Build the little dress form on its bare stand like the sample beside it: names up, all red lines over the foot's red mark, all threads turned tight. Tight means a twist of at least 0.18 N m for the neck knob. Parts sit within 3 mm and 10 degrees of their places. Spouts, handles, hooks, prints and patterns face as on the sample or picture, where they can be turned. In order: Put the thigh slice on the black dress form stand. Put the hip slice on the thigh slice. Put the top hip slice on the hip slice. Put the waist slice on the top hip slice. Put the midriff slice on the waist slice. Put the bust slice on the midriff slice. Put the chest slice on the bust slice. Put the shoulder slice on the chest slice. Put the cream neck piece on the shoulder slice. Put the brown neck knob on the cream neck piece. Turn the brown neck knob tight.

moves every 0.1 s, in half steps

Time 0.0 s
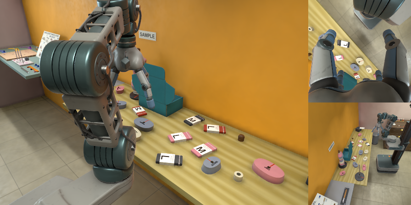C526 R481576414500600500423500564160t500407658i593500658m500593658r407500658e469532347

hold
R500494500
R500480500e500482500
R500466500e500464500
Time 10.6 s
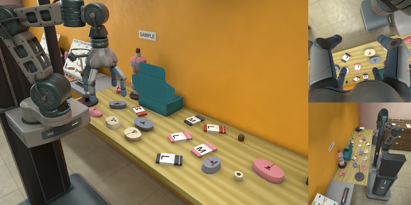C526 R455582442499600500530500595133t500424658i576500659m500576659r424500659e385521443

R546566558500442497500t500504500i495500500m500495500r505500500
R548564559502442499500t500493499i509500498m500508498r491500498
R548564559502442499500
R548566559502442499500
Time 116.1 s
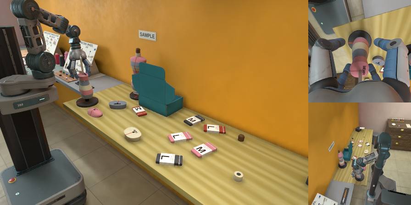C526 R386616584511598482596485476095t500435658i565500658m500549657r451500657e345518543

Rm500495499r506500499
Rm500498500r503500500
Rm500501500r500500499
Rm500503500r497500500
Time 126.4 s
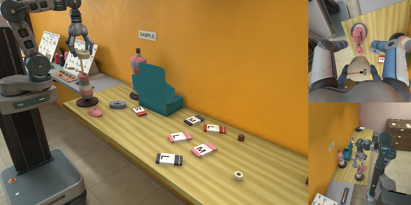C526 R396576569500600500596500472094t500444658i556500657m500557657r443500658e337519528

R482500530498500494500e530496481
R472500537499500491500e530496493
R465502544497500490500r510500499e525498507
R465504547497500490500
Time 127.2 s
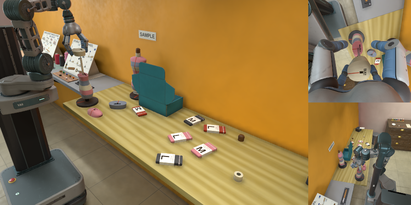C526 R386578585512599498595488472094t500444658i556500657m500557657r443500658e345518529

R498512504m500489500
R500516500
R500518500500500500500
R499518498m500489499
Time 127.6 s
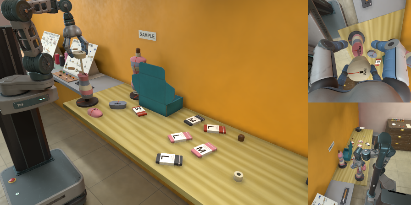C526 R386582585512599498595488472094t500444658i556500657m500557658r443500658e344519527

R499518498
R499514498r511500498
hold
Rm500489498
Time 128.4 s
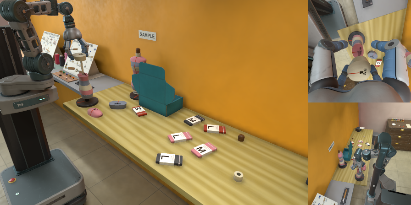C526 R386586585512599498595488472094t500444658i556500657m500557657r443500657e342519526

R500532500496500498500
R498542501492498496500
R498554501488498494500
R498560501487500492500
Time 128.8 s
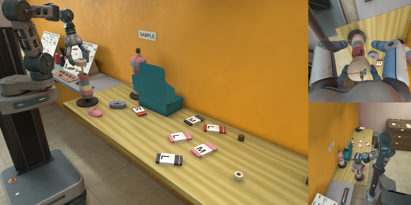C526 R386596585515598491595483473094t500444658i556500657m500557657r443500657e343519528

R498560501487500492500
R500554500490500493500r511500500
R500544500492500496500
R500534500m500488499
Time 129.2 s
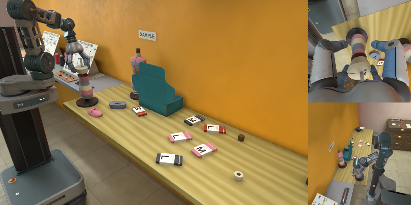C526 R386607585519597484594477475094t500444658i556500657m500557657r443500658e346518535

R500526500
R499520498
R500514500
R500508500t500494500i506500500m500494500r505500500
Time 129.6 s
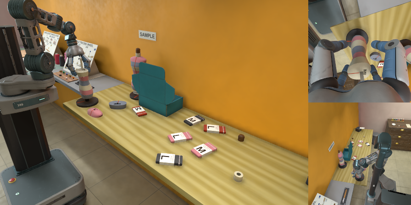C526 R386611585519597484594477475094t500444658i556500657m500557657r443500658e346518537

Rt500482500i518500500m500508501r491500501
Ri518500500m500512501r487500501
R500500500m500514501r485500501
Rm500512499r488500499
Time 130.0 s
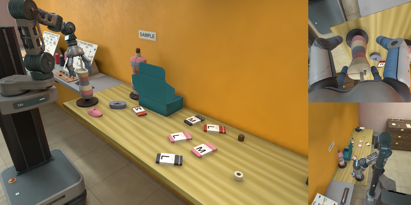C526 R386611585519597484594477475123t500426658i573500658m500568659r431500659e346518537

Rm500508499
hold
hold
R496488505
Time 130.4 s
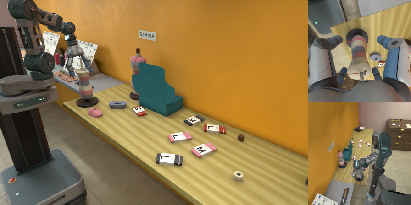C526 R386611585519597484594477475129t500426658i574500658m500574658r426500658e346518537

R494474512502500503500
R490460517508500511500
R493452517514502517500i499500500m500499500
R506450505516504518500t500505501i492500501m500492501r507500501
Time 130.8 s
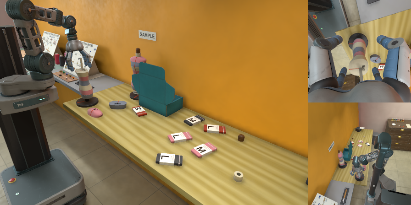C526 R384603588512599490595485473129t500426658i574500658m500574658r426500658e345518534

R524454493514508517500t500500499i499500500m500499500r501500500
R551462476513510515500t500506500i490500501m500490501r510500501
R578470461511512512500t500499499i503500499m500503499r498500499
R601484459505512507500t500499500
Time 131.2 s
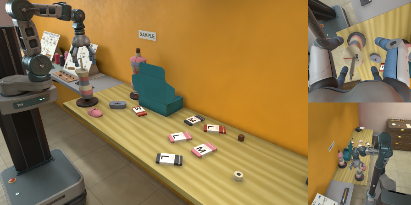C526 R397594583500600500594500465120t500429657i569500658m500569658r431500658e345518532

R616500466501510502500i505500499
R618524472m500503500
R613546473502498499500r499500500
R601566469500490497500
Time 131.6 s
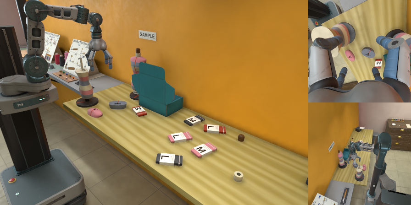C526 R421600577499600500593501464127t500427657i573500657m500573657r427500657e359519540

R589582466500484497500
R572594460499478498500
R560602457499474498500
R553606457499472496500
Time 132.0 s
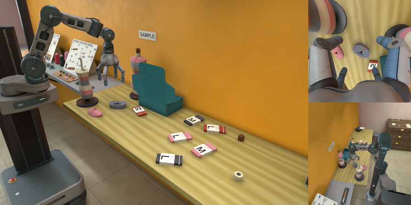C526 R437621568499600500598501480127t500427657i573500657m500573658r427500657e375525542

R546606457500472497500
R536600464500476497500
R526590474500482497500
R514568485
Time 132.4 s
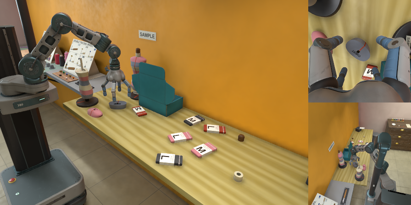C526 R444641560499600500600501495127t500427657i573500657m500573658r427500657e387534541

R505544494499496498500
R500522500
R500510503
hold
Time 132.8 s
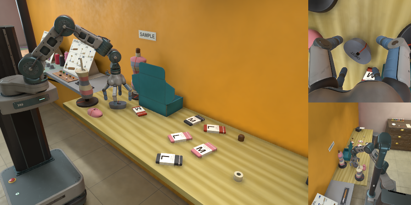C526 R445646560499600500600501496127t500427657i573500657m500573658r427500657e390537542

hold
hold
R497508500
R497518500
R500528500
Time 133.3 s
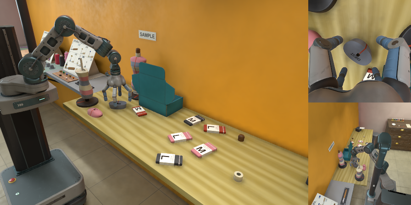C526 R444648560500600500600500496127t500427657i573500657m500573658r427500657e391538542

R500534500
R500534500
R499528498t500506500i493500500m500494500r506500500
R500518500t500512500i487500500m500488500r512500500
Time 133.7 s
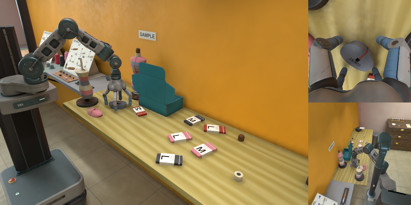C526 R444655560500600500600500496125t500428657i572500657m500573658r428500657e394541543

R500508500t500512500r512500500
R500502500t500512500i488500500m500489500r512500500
Rt500512500i488500500m500488500r512500500
Rt500512500i488500500m500488500r512500500
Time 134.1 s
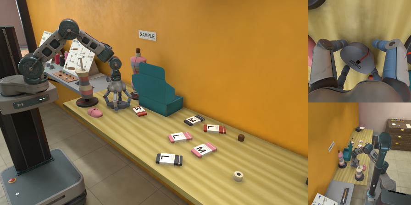C526 R444656560500600500600500496100t500442658i557500657m500561658r442500657e394542544

Rt500498500i488500500m500501500r512500500
Rt500504499i494500499m500492499r506500499
Rt500516497i480500495m500474496r520500495
Rt500529493i467500488m500458490r533500488
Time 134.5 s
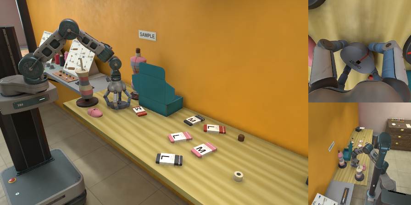C526 R444656560500600500600500496100t500442657i547500657m500561658r452500657e394542543

Rt500532492i464500486m500453487r536500486
R500496500i471500488m500453486r532500487
R500486500r532500488
R500472500m500453486
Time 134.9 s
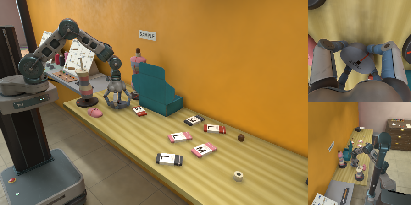C526 R444655560500600500600500496097t500445657i540500655m500560657r457500656e394541543

R497454500500498500500
R497438502500494500500
R488426511500480500500
R479420522500464500500
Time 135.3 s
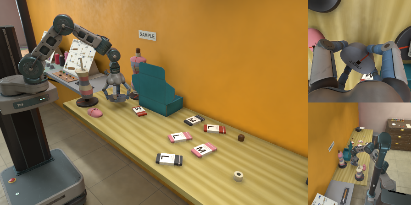C526 R443642561500600500600500503097t500444657i540500655m500560657r457500656e388535542

R471418531500450500500
R467418536500442500500
R464418538498438501500
R462420540498436501500
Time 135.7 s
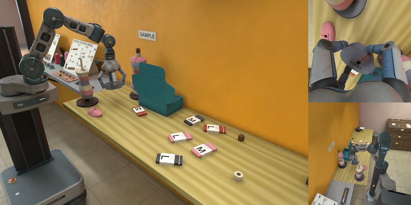C526 R436624569501600500590499543097t500445657i540500655m500560657r457500656e377527541

R460422541500436500500
R458424540501436502500
R452426539500438503500
R450430541498438501500
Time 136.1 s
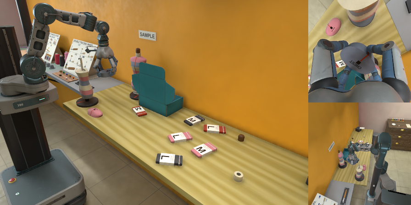C526 R428609576501600500564499577096t500445657i540500655m500560657r457500656e367523541

R446432538500438500500
R444434535500436500500
R442436532498436501500
R439438529498436501500
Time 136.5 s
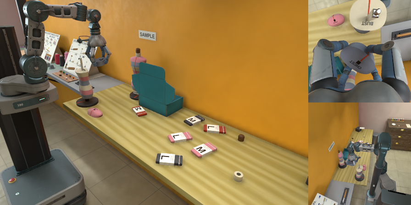C526 R415593585501600500516500599096t500445657i540500655m500560657r457500656e359520539

R437442523498436501500
R439446514501436502500
R444452511501440502500
R452458505498450501500
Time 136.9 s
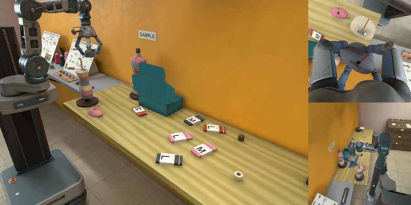C526 R403582588501600500474500596096t500445657i540500655m500560657r457500656e352518535

R465470503498464501500
R480484502500478500500
R490492500500488500500
R496496501498494501500
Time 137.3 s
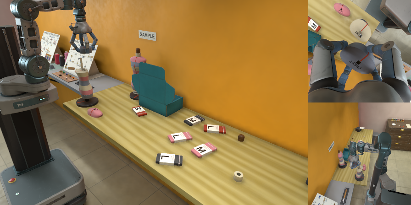C526 R396577589501600500451500587096t500445657i540500655m500560657r457500656e350518534

R498498501
hold
hold
R491498474
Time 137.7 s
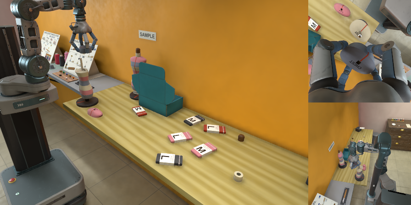C526 R396577589500600500450500586096t500445657i540500655m500560657r457500656e350518534

R483500453
R480498441
R479500444
R484504457
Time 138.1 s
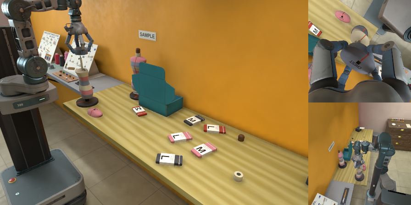C526 R393577579500600500450500587096t500445657i540500655m500560657r457500656e344518524

R489506471
R495510486
R499514498
R500516500
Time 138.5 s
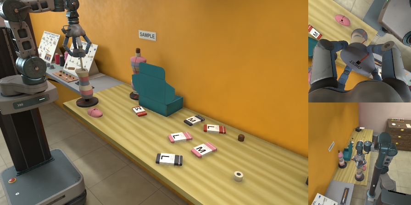C526 R391579574500600500450500587096t500445657i540500655m500560657r457500656e342518521

R500518500
R500518500
R500516500
R500510500
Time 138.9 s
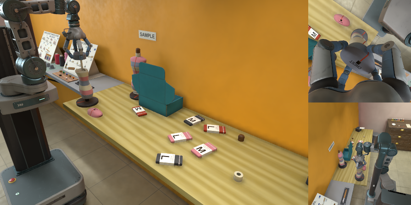C526 R391583574500600499450501587096t500445657i540500655m500560657r457500656e342518521

Rt500530493i471501488m499453486r531501488
Ri471501488m499453486r531501488
Ri472501489m499453486r531501489
R499502498i472501488m499453486r531501488
R499510498i472501488m499453486r531501488
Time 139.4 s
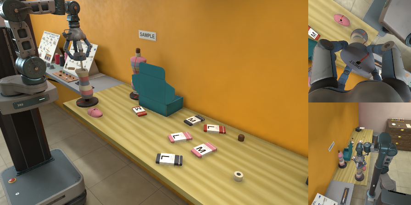C526 R391584574500600500450500587096t500444657i540500655m500560657r457500656e342518521

R500518500i471501489m499453486r531501489
R500530500i472501489m499453486r531501489
R500538500i472501489m499453486r531501489
R500542500i472501489m498453486r531501489
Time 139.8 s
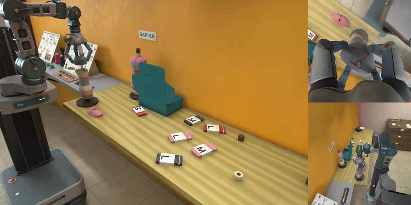C526 R391591574500600499450501587096t500444657i540500655m500560657r457500656e342518521

R500542500502500499500i472501489m498453486r531501489
R500536500i472501489m498453486r531501489
R499530498i472501489m498453486r531501489
R500524500i472501489m498453486r531502489
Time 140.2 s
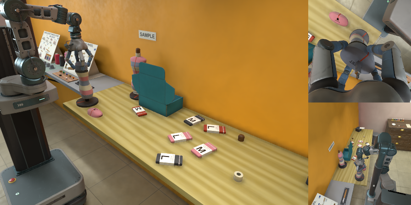C526 R391599574500600500450500587096t500444657i540500655m500560657r457500656e343518522

R500520500i472502489m498453486r531502488
R500512500i472502489m498453486r531502488
R500506500t500523495i478501492m499463491r524501492
Rt500508499i492500498m500487499r508500498
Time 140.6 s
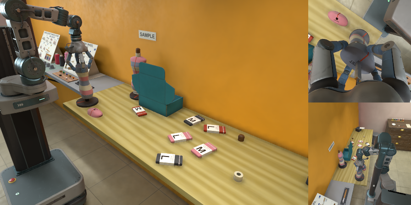C526 R391601574500600500450500587097t500444657i540500655m500560657r457500656e343518522

Rt500499500i501500500m500501500r499500500
Rt500497500i503500500m500503500r497500500
Rt500495500i505500500m500505500r495500500
Rt500484500i529500501m500516500r474500501
Rt500479500i533500502m500521500r470500501
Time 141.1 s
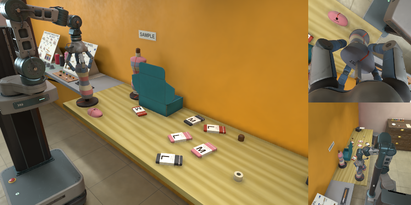C526 R391601574501600500450500587110t500437657i548500656m500567658r449500656e343518522

Rt500487500i527500501m500513500r476500501
Rt500497500i513500500m500502499r489500500
Rm500495500
hold
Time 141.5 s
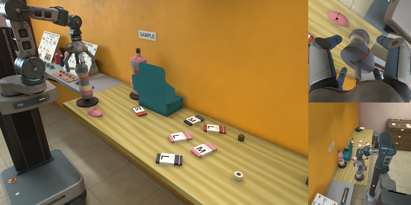C526 R391601574501600500450500587133t500425657i574500657m500577657r426500657e343518522

hold
R500486500t500499500i502500500m500499500r498500500
R499470498
R499456498i501500500
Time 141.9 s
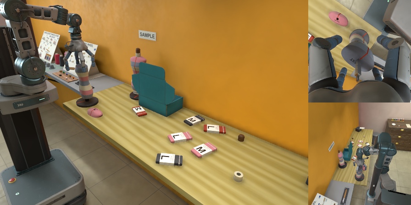C526 R391599574500600500450500587131t500425657i575500657m500575658r425500658e343518522

R501450494m500501500
R501456477500494500500
R501470453500486500500
R500488421498478501500
